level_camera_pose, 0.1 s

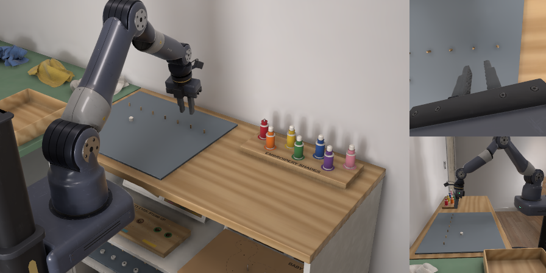R -84 909 1732, 8 98 16, 90 0 -43, 26. Base. Camera 1009, -1 51 86, 100 3 0
R479727683508598516590500457026 B500500500

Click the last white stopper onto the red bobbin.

R466729689507598517594499466026
